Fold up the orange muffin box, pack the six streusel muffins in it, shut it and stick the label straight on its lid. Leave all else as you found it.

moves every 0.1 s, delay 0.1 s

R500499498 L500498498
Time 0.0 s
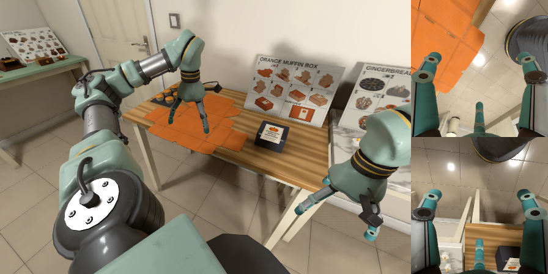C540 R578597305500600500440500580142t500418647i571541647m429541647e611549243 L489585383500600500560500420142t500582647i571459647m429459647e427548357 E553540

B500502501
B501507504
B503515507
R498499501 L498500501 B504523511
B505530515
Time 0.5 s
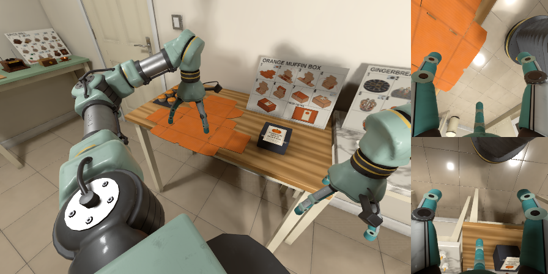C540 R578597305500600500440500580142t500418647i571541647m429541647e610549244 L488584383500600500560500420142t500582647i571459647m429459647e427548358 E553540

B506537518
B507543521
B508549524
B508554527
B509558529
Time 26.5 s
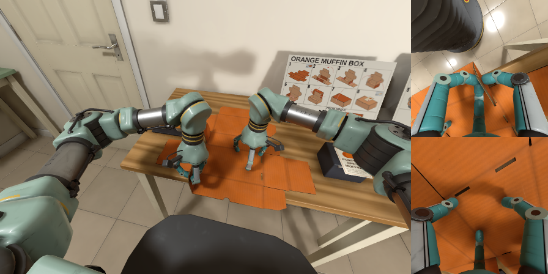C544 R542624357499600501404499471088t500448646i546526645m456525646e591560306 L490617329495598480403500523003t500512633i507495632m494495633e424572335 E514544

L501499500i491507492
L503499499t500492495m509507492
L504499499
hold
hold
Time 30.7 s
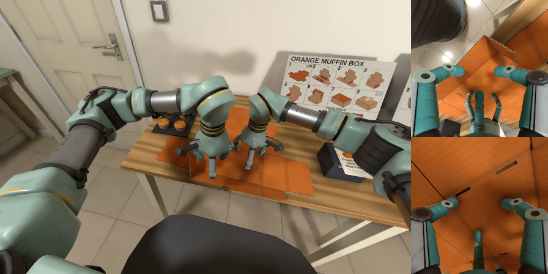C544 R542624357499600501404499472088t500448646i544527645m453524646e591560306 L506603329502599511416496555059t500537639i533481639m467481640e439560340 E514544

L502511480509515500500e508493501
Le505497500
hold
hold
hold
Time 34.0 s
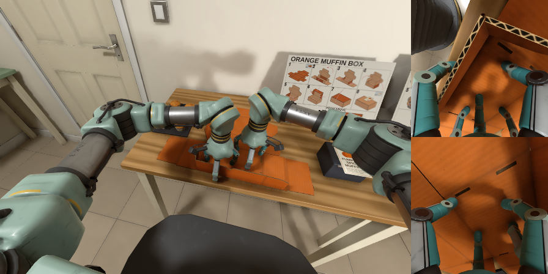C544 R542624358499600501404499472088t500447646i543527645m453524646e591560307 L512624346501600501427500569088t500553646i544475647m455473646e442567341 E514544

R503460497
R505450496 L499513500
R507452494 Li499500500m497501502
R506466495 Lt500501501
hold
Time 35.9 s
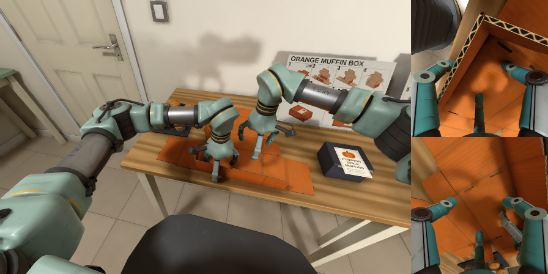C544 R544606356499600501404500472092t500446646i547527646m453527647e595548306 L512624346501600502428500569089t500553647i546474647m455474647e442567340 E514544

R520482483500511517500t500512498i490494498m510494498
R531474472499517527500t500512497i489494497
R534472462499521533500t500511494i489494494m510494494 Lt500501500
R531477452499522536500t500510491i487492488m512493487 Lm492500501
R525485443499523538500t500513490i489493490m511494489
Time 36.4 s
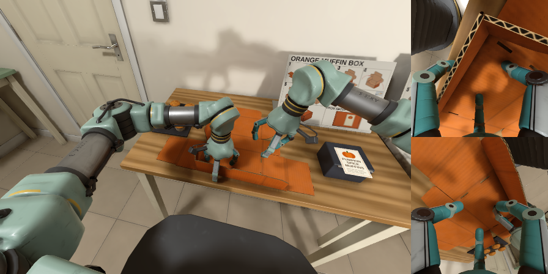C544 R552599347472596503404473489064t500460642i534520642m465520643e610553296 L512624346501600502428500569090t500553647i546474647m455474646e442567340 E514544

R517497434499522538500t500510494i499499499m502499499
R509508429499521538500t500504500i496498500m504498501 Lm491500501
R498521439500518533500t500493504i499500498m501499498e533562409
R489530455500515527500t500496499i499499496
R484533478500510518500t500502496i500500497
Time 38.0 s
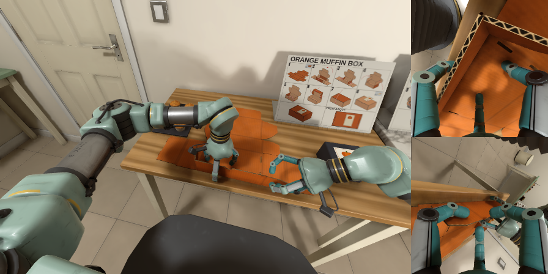C544 R551609322426564521438423517039t500472633i524514633m476514633e633587254 L512624346502600502428500569089t500553647i545473646m455474647e441568340 E514544

R507499538 Li499501501m488498500
R497499540
R488499538
R478499533
R472500526
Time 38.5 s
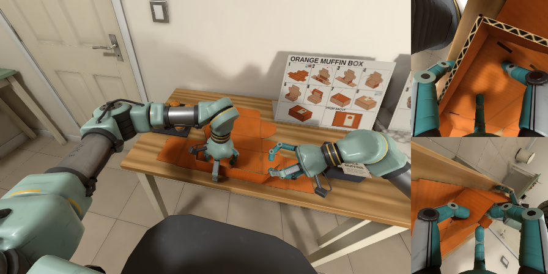C544 R552609336426564521438423517039t500472633i524514633m476514633e627587265 L512624346501600502427499569090t500553647i545473647m454474646e441567340 E514544

R468499518 Li500501500
R466500510 Lm490497501
R466499502500500500500
R468499495
R472500490
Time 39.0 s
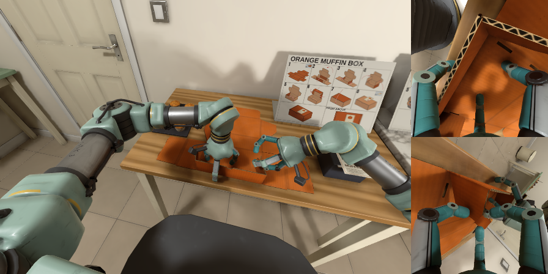C544 R541609341426564521438423517040t500472633i524514633m476514633e622589272 L512624346501600502427499569090t500553647i546474647m454474646e442567340 E514544

R478500489 Lm490496501
R493500496
R509499506
R524500511
R533499510500500499500t500499500
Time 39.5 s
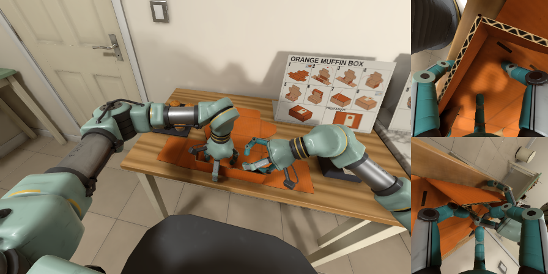C544 R535609339426564521438423517039t500472633i524514633m476514633e620590274 L512624346501600502428499569090t500553647i546473647m454474646e442567340 E514544

R536496503498500495500
R537492499497500490500
R538489499495500484500
R540489504494500480500t500501500 Lm490495501
R539493517494500477500 Lt500500499i499501500
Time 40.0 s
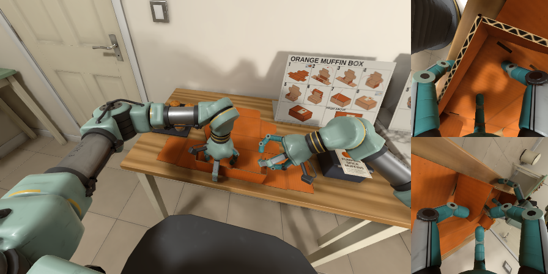C544 R550607341433572519431431519040t500471633i524514633m476514633e625580273 L512624346501600502427499569090t500553647i546473647m454474646e441567340 E514544

R537498531493500476500
R534503543493500476500
R533507551493500476500 Lt500500501
R531513554494500476500
R529519554494500477500
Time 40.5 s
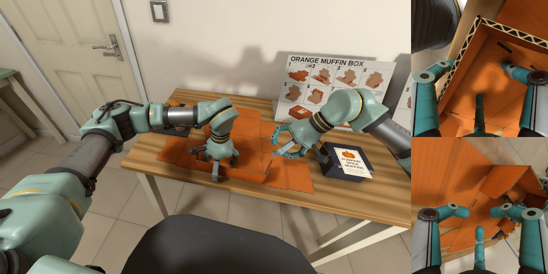C544 R565608354458590511413457524039t500472633i524514633m476514633e618565287 L512624346502600502427500569090t500553646i546473646m454474647e441568340 E514544

R522527545495500480500 Lm490495501
R516534535496501485500
R509534523498500490500
R506531514499500493500 Li498502500
R503525508500500496500
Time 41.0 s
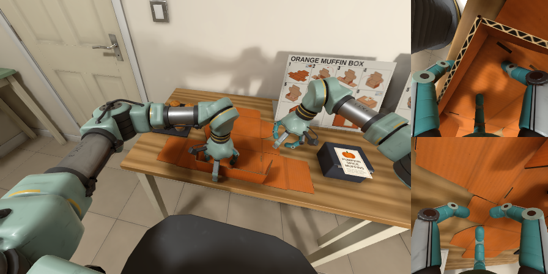C544 R573619368479598505406478526039t500472633i524514633m476514633e605562298 L512624346502600502427500569090t500553646i546473646m454474647e441567340 E514544

R501521504
R500516501
R499512501
R496506501
R492503502 Lt500501501i499501501
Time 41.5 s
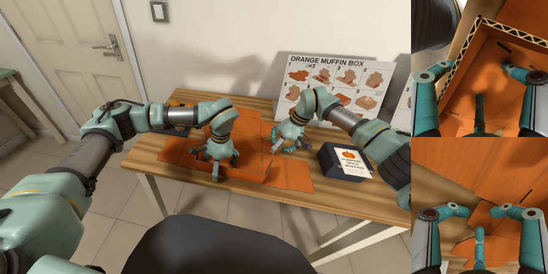C544 R574626370482598505406481527039t500472633i524514633m476514633e603565299 L512624346502600502427500569090t500553646i545474646m454474647e441567340 E514544

R490501502
R490501502
R494498502 Lm490494500
R496496501 Li499501500
R497496501t500501500
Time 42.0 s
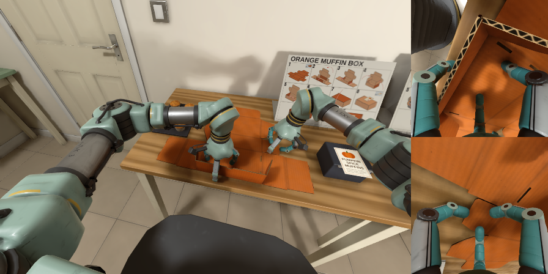C544 R571627371482598505405481527040t500471633i524514633m476514633e602565300 L512624346501600502427499569090t500553647i546474647m454474647e441567340 E514544

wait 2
Rt500503499 Lt500501500
hold
Rt500504498
Li500501500
R500499500t500505498
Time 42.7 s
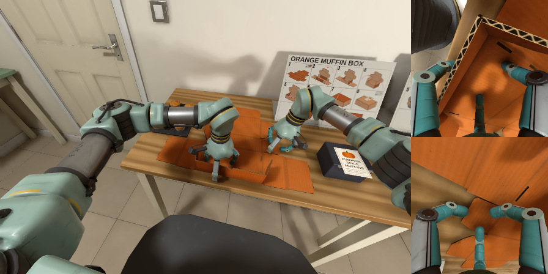C544 R571626371482598505406481527041t500470633i524514633m476514633e602565300 L512624346501600502427499569090t500553647i546474647m454474646e441567340 E514544

R501500499t500505498
R501502500 Lm491494501
R499503500t500504498 Lt500502501
R496503501
R494501501
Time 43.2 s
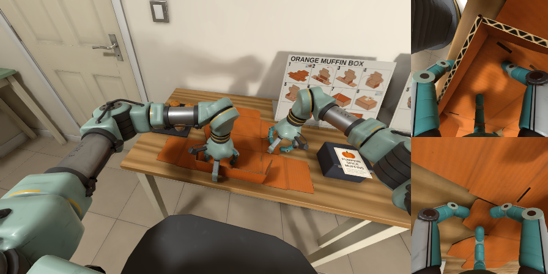C544 R571627370482598505406481527039t500472632i524514633m476514633e602566300 L512624346501600502427499569090t500553647i546474646m454474646e441567340 E514544

R494498501
R495496501 Li498500500m491493501
hold
R496496501 Lt500502500
Rt500505498
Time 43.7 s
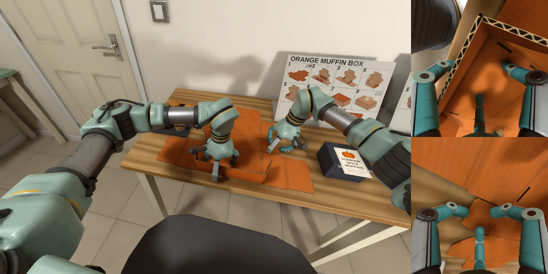C544 R571626371482598505406481527041t500471633i524514633m476514633e601565300 L512624346501600502427499569090t500553647i546473646m454474646e441567340 E514544

Rt500506498 Li499501501
hold
hold
R495495501t500506498
R494491501
R493487501t500507498
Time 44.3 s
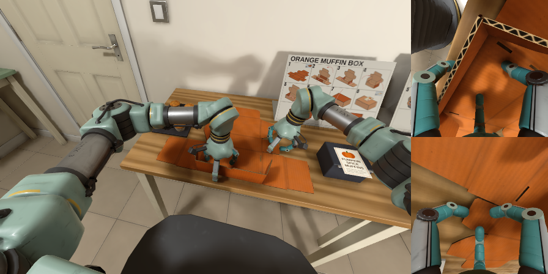C544 R571626371482598505406481527040t500471633i524514633m476514633e601565300 L512624346502600502427500568090t500553647i546473647m454474646e441567340 E514544

R491484502t500507497
R489481502 Li499502500
R486479503
R481478504t500508497 Lm491492501
R476477505t500508497
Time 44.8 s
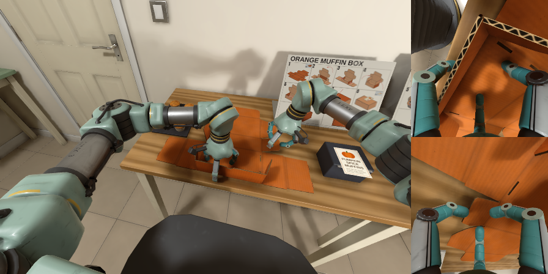C544 R569619371482598506405481527040t500471633i524514633m476514633e601562301 L512624346502600502427500568090t500553646i546474647m454474646e441567340 E514544

R470479507t500508497
R465482508 Li499501500
R462491510500500503500t500505500
R462499510501500505500t500501503
R463505510503500510500t500497504 Lm491492500
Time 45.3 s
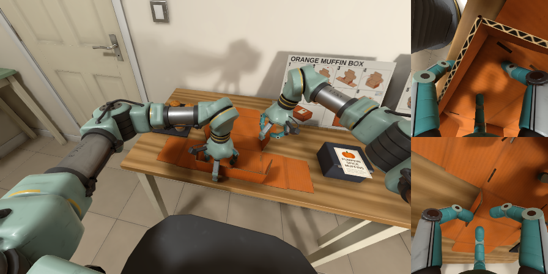C544 R557611375480598506406480527034t500481627i524514633m476514633e594557306 L512624346502600502427500568090t500553646i546474647m454474647e442568340 E514544

R464511510504500514500t500494506 Lm491492500
R467515509505500517500t500492506
R470515509505500518500t500494503 Li500501500
R476518507505500516500t500495502
R482518505504500513500
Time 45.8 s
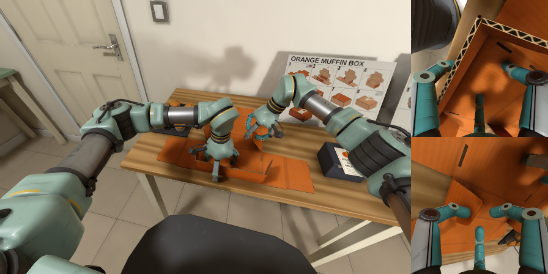C544 R545616378464593510411462525039t500473634i524514633m476514633e591564306 L512624346502600502427500568090t500553646i546474646m454473646e442567340 E514544

R495505501502500509500
R508490498t500499500
R518481495500500501500t500500499 Lt500503501
R521481494500500499500
R521484494500500498500
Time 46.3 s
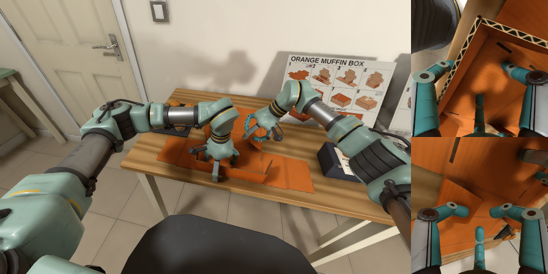C544 R546614378455589513415454524040t500471633i524514633m476514633e595567304 L512624346501600502427499568090t500553647i546473646m454473646e442567340 E514544

R521488494500500496500
R519490493502501491500t500501500 Li499501501
R517493492504503486500
R515496490506504482500 Lm492493501
R514497490508504480500 Li498501500m493493501
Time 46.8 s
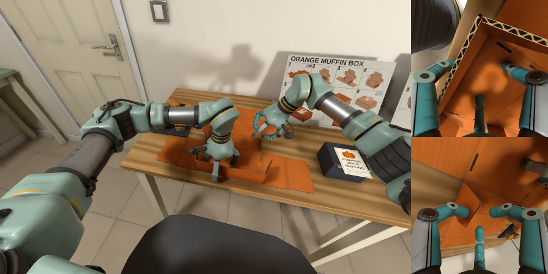C544 R553611375467593517410464525040t500472633i524514633m476514633e601563301 L512624346501600502427499568091t500553647i546474647m453472646e442567340 E514544

R513499491509504479500
R512500491510504479500 Lt500503500
R510503493512504480500 Lm494494501
R508505494514504481500
R506508495516503483500 Li499500500
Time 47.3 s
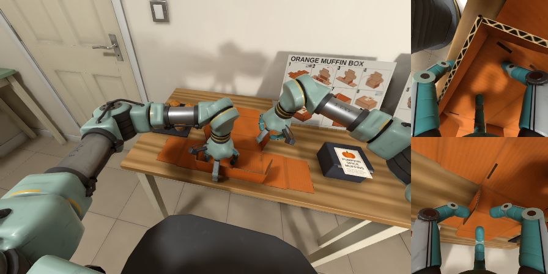C544 R558611372492595529405484526040t500472633i524514633m476514633e605560299 L512624346501600502427499568091t500553647i546474647m453472647e442567340 E514544

R503509495517502484500
R502510496518502485500 Lm495495501
R501510496518501486500
R501508498513501491500
hold
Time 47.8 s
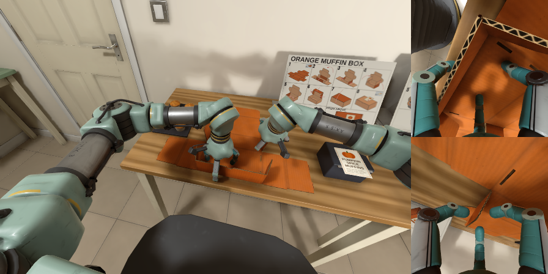C544 R560615371512585550404498527040t500472633i524514633m476514633e607561297 L512624346502600502427500568091t500553646i545473646m453472647e442567340 E514544

R500501500503500498500 Lm496495501
Lt500503501
Lm496496502
Li500501501
Rt500505500i496498500m504497500 Lm497496501
Ri496497500 Lt500502500i498502500m498498500
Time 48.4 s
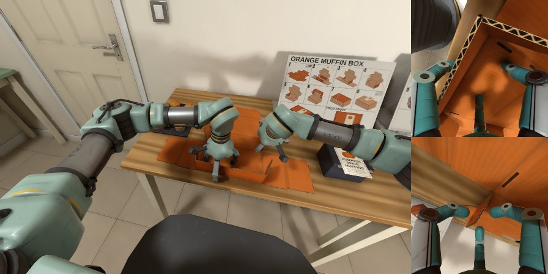C544 R561615371515583554404500527040t500472633i524514633m476514633e607562297 L512624346502600502427500568091t500553647i546473647m453473647e441567340 E514544

Rt500505500i496497500m505497500 Lt500495500i491505500m507504500
Rt500503500i496497500m505497500
Rt500503500i496498500m505497500 Lt500495500i492505500m508504500
Rt500503500i495498500m505497500
Rt500504500i495498500m505497500
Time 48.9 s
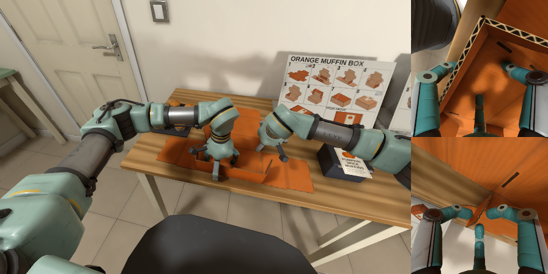C544 R561615371515583554404500527026t500478633i519510633m483510633e607562297 L512624346501600502427499568087t500553646i541476647m453473646e442567340 E514544

Rt500504500i496497500m505497500 Lt500496500i499501500m506504501
Rt500504500i496497500m505497500 Lt500498500i501499500m504503501
Rt500505500i496497500m505497500 Lt500499500i502499500m503502501
Rt500505500i495498500m505497500 Li503498500m502502501
Rt500505499i495498499m505497499 Lt500500501
